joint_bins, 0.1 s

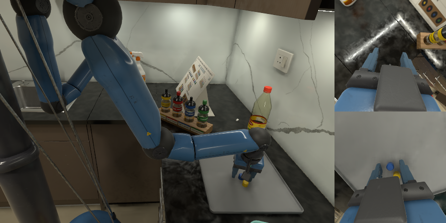R joints 36 17 79 14 -90 -66, 501 -458 23, 22 13 -97, 51 -86 0, 51. L joints 19 -7 130 12 -87 -16, 480 308 183, 62 0 -79, 0 -100 0, 64. Torso joints 776. Base. Camera -138 -650 616, 63 61 -48, 71 -70 5

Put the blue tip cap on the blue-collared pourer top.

128 128 128 128 128 128 42 128 128 128 128 128 128 174 128 128 128 128
